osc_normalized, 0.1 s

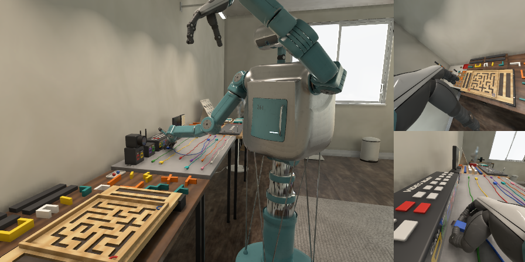R 259 -763 -1, 26 -53 -81, -90 -43 0, 7, tips 19 31 108, 18 59 111, 6 45 62. L 559 99 574, 0 0 -100, -100 0 0, 96, tips 15 12 123, 21 -106 124, 4 -106 125. Base. Camera 1066 794 436, -55 -81 -18, -83 56 0

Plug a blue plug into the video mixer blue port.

[0.000, 0.000, 0.000, 0.000, 0.000, 0.000, 0.85, 0.000, -0.025, 0.010, -0.004, 0.025, 0.012, 0.000, 0.000, 0.000, 0.000, 0.000, 0.000, 0.000, 0.000, 0.000, -1.00, 0.000, 0.000, 0.000, 0.000, 0.000, 0.000, 0.000, 0.000, 0.000, 0.000, 0.000, 0.000]
